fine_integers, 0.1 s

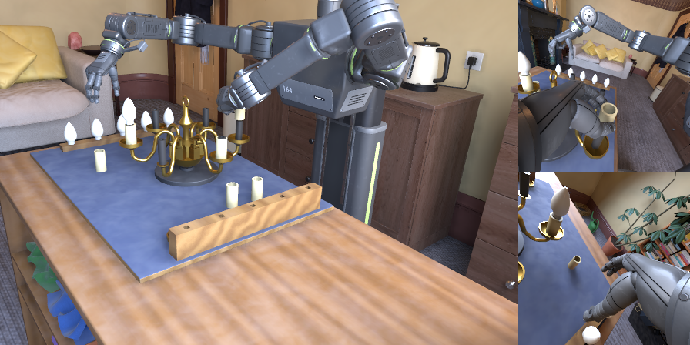R 526 -377 184, 0 0 -100, 94 34 0, 73, tips 13 -4 104, 20 82 105, 5 82 105, -9 34 56, -18 33 50. L 313 -60 197, -75 -33 -58, -38 92 -4, 21, tips 12 -21 105, 20 -54 105, 5 -56 105, -9 -36 47, -18 -35 43. Base. Camera 1094 820 521, -64 -65 -40, -73 69 4
52623,-37666,18350,-17987,-25729,71,7303,1286,-380,10447,2045,8184,10549,531,8181,10520,-854,3390,5555,-1807,3267,4973,31259,-5972,19729,4018,-21594,2654,2100,1197,-2138,10466,1953,-5444,10521,467,-5552,10521,-878,-3640,4676,-1844,-3510,4270,0,0,0

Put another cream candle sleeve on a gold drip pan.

52626,-37664,18350,-17987,-25729,69,7295,1292,-376,10450,2040,8179,10551,528,8200,10520,-856,3393,5571,-1785,3268,4974,31117,-6028,19505,4108,-22249,2576,570,1213,-3219,10169,1907,-4949,10385,463,-5029,10330,-890,-3667,4663,-1787,-3429,4342,16,6,2
